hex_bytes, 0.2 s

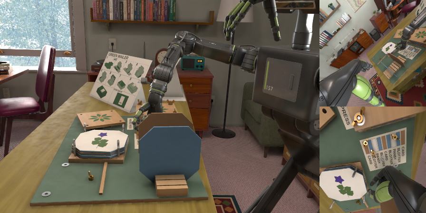R -78 400 1016, -65 39 -66, 38 91 16, 2, tips 15 34 124, 16 59 126, 6 43 73, -10 40 65, -22 40 58. L 232 49 743, 0 100 0, 99 0 -14, 96, tips 15 12 123, 21 -106 124, 4 -106 125, -13 -107 122, -28 -104 102. Base. Camera 508, 1 31 95, 100 -2 0

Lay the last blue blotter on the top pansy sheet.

67966A7328288C49D2FB58008008008008008008008008008008008008008008007FF8077FF800800800000800800800800800800800800800800800800800800800800800800
